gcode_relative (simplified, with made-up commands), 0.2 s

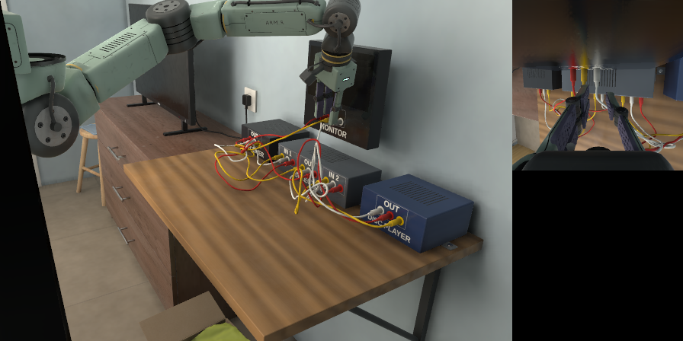R 845 -79 208, 26 31 -91, -4 -94 -34, 28. Base. Camera 148 -783 458, 53 76 -38, 83 -56 2

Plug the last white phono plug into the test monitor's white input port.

G91 G1 X-43.1 Y3.7 Z8.4 A-2.1 B1.5 C0.7 S27.7
